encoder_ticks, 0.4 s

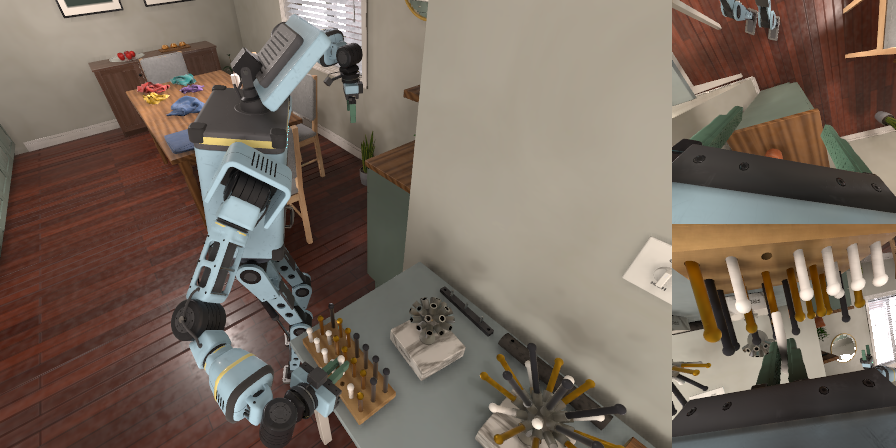R joints -28 40 52 80 125 -90 -95, 212 -574 941, 65 69 -31, -72 69 1, 11. L joints -12 128 40 120 126 -83 48, 340 291 1216, 0 0 -100, 0 100 0, 110. Torso joints 508. Base. Camera 215 -1002 1742, 2 77 -64, 100 -7 -6
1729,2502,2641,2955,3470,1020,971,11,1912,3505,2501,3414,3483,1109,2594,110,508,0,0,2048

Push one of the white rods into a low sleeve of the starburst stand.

1793,2634,2591,2937,3576,987,1140,1,1915,3503,2502,3414,3484,1107,2595,110,507,0,0,2048
